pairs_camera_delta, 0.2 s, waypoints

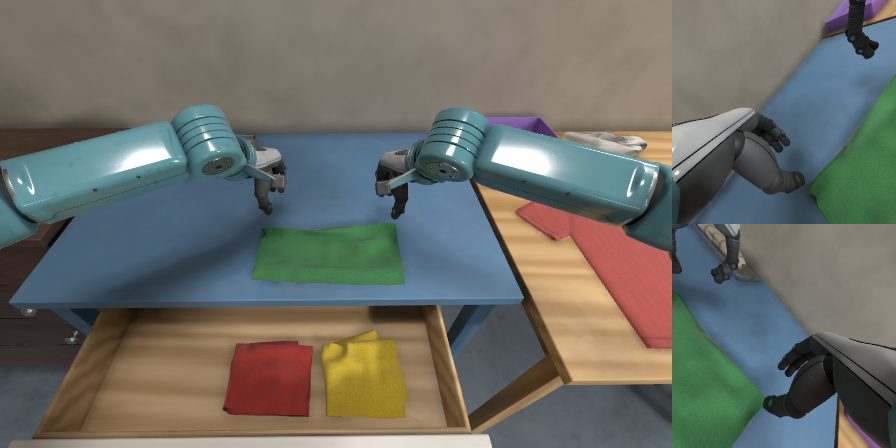R 101 -43 591, -1 65 76, -23 -74 63, 43, tips 15 18 124, 21 76 125, 4 76 125. L -120 -51 600, 2 65 76, -19 75 -63, 44, tips 15 -18 124, 21 -76 125, 4 -77 125. Base. Head 0 47. Camera 1271, 0 -68 -73

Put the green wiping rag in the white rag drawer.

R: position x=-3 y=+9 z=-10 rotation rx=+0.2 ry=-6.0 rz=-6.1 grip=+1 thumb thumb_x=+0 thumb_y=+0 thumb_z=+0 index index_x=+0 index_y=-1 index_z=+0 middle middle_x=+0 middle_y=+0 middle_z=+0 | L: position x=+4 y=+0 z=-2 rotation rx=+0.3 ry=+5.6 rz=+6.1 grip=+1 thumb thumb_x=+0 thumb_y=+0 thumb_z=+0 index index_x=+0 index_y=+0 index_z=+0 middle middle_x=+0 middle_y=+1 middle_z=+0 | base forward=+0 left=+0 turn_left=+0.0
